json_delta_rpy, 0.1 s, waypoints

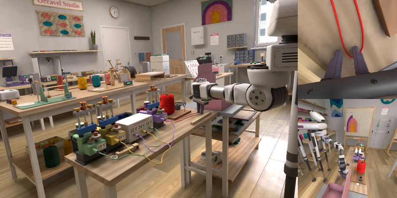R 619 -611 17, 9 -14 -99, 84 -53 15, 22. Camera 288 826 445, 45 -87 -21, -89 -45 -7

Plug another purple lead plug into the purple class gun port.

{"arm": {"position": {"x": 0.0, "y": 0.0, "z": 20.0}}}
